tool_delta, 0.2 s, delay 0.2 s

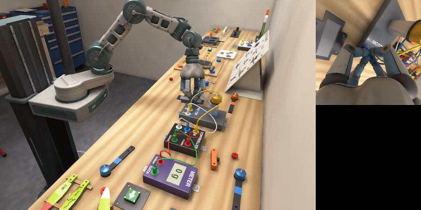R 164 498 814, 4 92 -40, -54 -31 -78, 1, tips 0 -11 153, 14 0 156, 0 9 154, -5 0 150. Base. Camera 570, 0 55 84, 100 -1 0

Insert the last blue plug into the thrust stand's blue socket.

R498498510499499500499t500524482i458500462m500462465r531500473 B500500500
